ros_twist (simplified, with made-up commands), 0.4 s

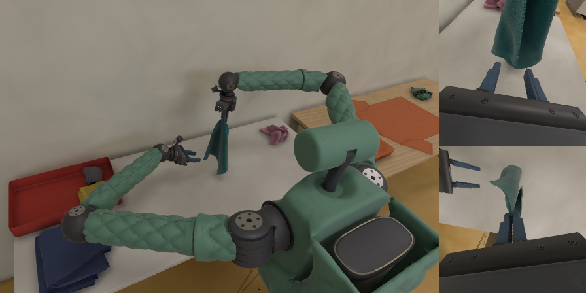R 709 -30 1183, 0 0 -100, 45 -90 0, 4. L 727 105 978, 1 -89 -45, -100 -1 0, 45. Base. Camera -257 600 1990, 64 -41 -65, -48 -88 9

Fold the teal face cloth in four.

right_twist: {linear: {x: 0.000, y: 0.000, z: 0.000}, angular: {x: 0.00, y: 0.00, z: 0.00}}
right_gripper: {position: 0.004}
left_twist: {linear: {x: 0.000, y: 0.000, z: 0.000}, angular: {x: 0.00, y: 0.00, z: 0.00}}
left_gripper: {position: 0.045}
cmd_vel: {linear: {x: 0.000, y: 0.000}, angular: {z: 0.000}}
